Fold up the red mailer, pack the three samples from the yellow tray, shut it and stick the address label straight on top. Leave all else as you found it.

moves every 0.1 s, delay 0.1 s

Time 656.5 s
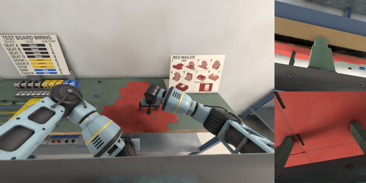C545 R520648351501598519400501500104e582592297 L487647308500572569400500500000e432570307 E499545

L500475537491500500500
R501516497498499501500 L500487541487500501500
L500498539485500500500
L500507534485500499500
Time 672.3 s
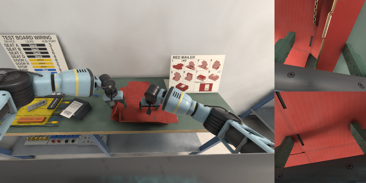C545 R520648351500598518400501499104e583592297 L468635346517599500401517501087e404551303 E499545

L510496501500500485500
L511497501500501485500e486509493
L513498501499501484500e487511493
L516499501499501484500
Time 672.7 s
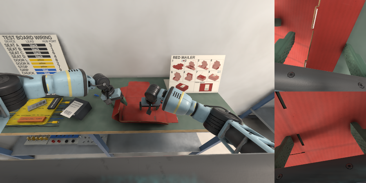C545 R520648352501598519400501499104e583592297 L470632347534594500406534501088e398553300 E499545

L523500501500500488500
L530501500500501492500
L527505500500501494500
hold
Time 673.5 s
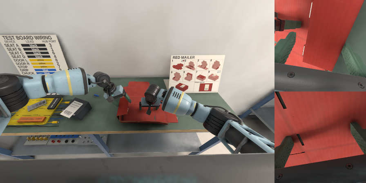C545 R520648352500598519400501499104e583592297 L477626347543590499410543500084e398554301 E499545

R502514498498500501460 L477506504501500507500
R504499498498500501460 L478485506500500511500
R500501502500500500511 L508499502500500497500
hold
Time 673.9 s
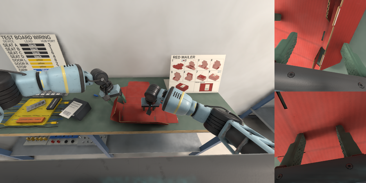C545 R520647350501598518400501499053e583592296 L470623347533594500406533501080e396550299 E499545

hold
hold
hold
hold
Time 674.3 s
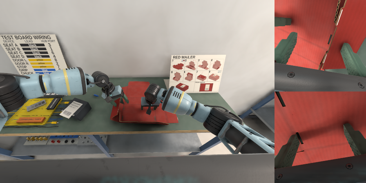C545 R520647351501598519400501499081e583592296 L474627346539592500408539501080e397553299 E499545

hold
R504486499499500500460 L499488500499501504500
R509470497499500500460 L500473501500501510500
R522465494500501500460 L505469503502500514500
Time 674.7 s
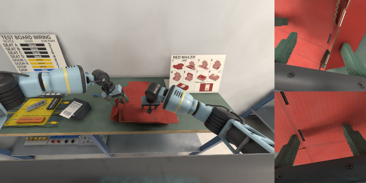C545 R521642351500598519400501499071e584591296 L473623346535593499407535501080e397551299 E499545

R533472490499502500460 L511480503503500517500e531471512
R536474485499502501460 L522491507507499517500e541476514
R532476479500501501464 L531503508510499515500e547485514
R518485467501501500500 L530520507509499512500
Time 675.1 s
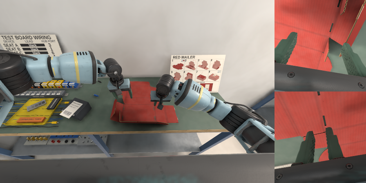C545 R534628346500598519400500501014e596586294 L480615349512599508401512502080e409539304 E499545

R503493456503501500500 L524533506507499509500
R494499452504500500500e513506487 L513545503504500505500
R490502452505500500500e508508490 L504552502502500501500
R488506453505500499500e502512491 L499555501
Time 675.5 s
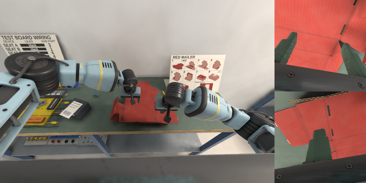C545 R535625327500597525400500502000e606586288 L489630351500599517400500502080e426543308 E499545

R487511455504500500500e496516491 L498553500
R486524469504500500500e493518490 L499537500
R485539484503500500500e490521490 L500524499
R487540494502500500500e490518491 L501515500
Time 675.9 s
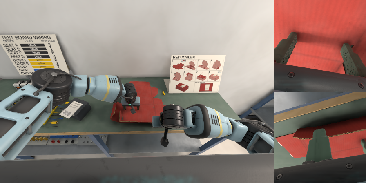C545 R530633312501595532400500502000e605593284 L488648351501599517400500502080e430555308 E499545

R490534498501500500500e492515493 L500519499
R494520501 L500520499
hold
R500501503
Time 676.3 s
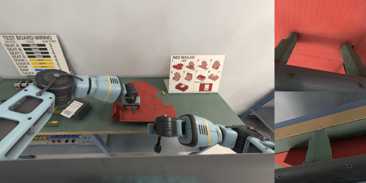C545 R526644311501594534400500502000e602599282 L489649353500598518400500502081e432556309 E499545

hold
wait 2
R501499504 L500520499
R502499506
R502499506
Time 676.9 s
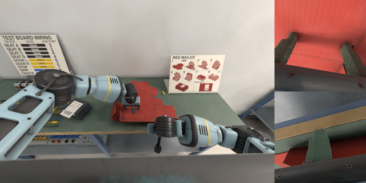C545 R526644311501594534400500502000e602599282 L489648352500598517400500502081e432556309 E499545

R501499504
hold
hold
R518503507 L500520499499500499480
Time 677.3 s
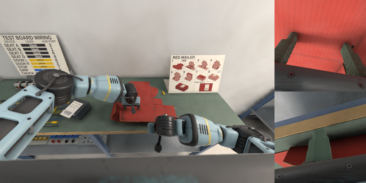C545 R527644312501594534400500502000e602599282 L489648352500598517400500502081e432556309 E499545

R535506512499500500500
R539507517497500502500
R533506523496499505500
R520503531497499508500
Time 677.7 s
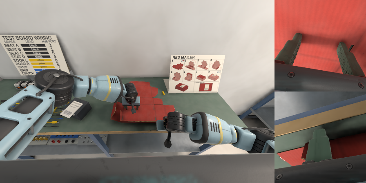C545 R540646317499595531400498502000e612595277 L489648353500599517400500502065e432556309 E499545

R505501536497500511500e508489501
R490501537497500512500e495495510
R478501535497500510500 L499520498499501499505
R468502526496499506500
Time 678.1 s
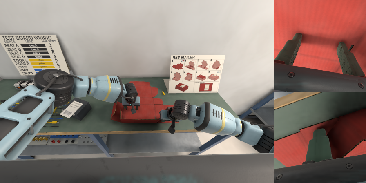C545 R540647331483595527402482502000e616590276 L489648353500598517400500502065e431556309 E499545

R463502517495499501500
R466503505494499495500
R472503495494499491500
R480503488495500490500
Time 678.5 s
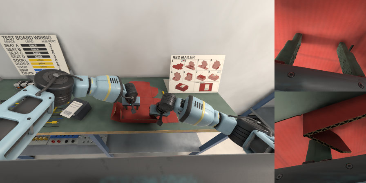C545 R525647335485597518401484502000e603593286 L489648352500599517400500502065e431556309 E499545

R488504487496500491500
R494507492497499494500
R497510496497499496500
R498510498
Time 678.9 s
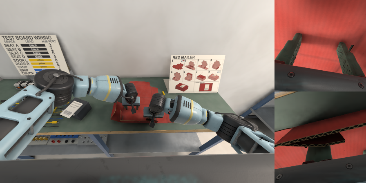C545 R521648331496599514400496502000e593594291 L489648353500598517400500502064e431556309 E499545

hold
R498510498498500501500
hold
R499509499498500502540
R506502506500500506540
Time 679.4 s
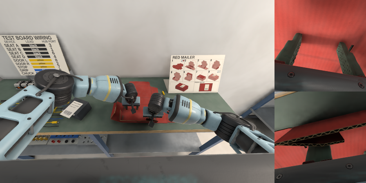C545 R521648331497599513400497502000e592594292 L489648353500598517400500502064e431556309 E499545

R516495514502500510540
R534490523501501508531e533487490
R539486524498500505500
R540482523495499500500
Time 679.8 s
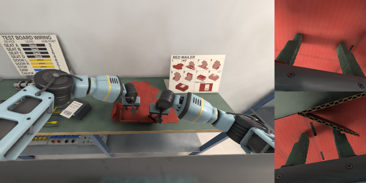C545 R530644337486598514401486502045e601592288 L488648352500598517400500502064e431556309 E499545

R539481521493499495500
R543486517493499495500
R547494511494499497500
R549503507495500498500
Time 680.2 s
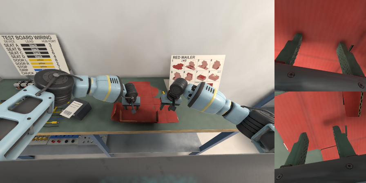C545 R548637344490599505400490501045e608584289 L489648352500598517400500502064e432556309 E499545

R544509506496500499500
R528520504
R510527502499500500500
R502520501
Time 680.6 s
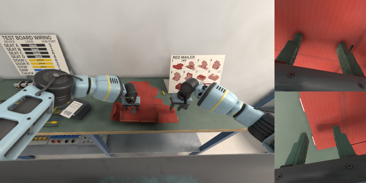C545 R563642345491600500400491502045e614582284 L489648352500598517400500502064e431556309 E499545

R500508502
hold
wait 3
R500503501
R500504501
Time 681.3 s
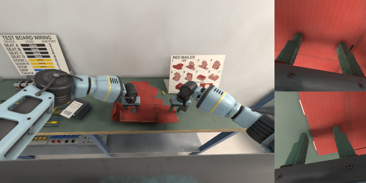C545 R563645345491600500400491502045e614584284 L489648352500598517400500502064e431556309 E499545

R500504501
hold
hold
hold
R499507502
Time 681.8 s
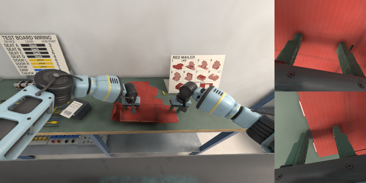C545 R563646345491600500400491502045e614585283 L489648352500598517400500502064e431556309 E499545

R497511501e498501501
R494509501
R492504502
R491503502
